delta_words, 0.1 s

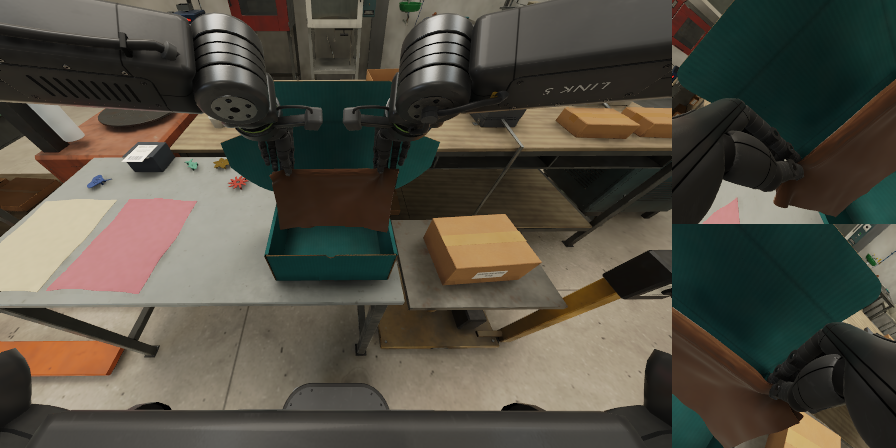R 83 252 349, 0 100 0, 0 0 100, 0, tips 12 37 104, 19 45 106, 3 43 106, -11 38 102, -23 40 92. L -90 252 349, 0 100 0, 0 0 -100, 0, tips 14 -32 105, 18 -43 106, 4 -38 104, -10 -38 103, -23 -40 92. Base. Head 0 50. Camera 575, 0 77 64, 100 0 0

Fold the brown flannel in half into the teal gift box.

R down 1 tipaway 0t507538473i497474486m501488493r500501500l500500500 L down 1t505457471i496526485m501509494r500500500l500500500 B500500500
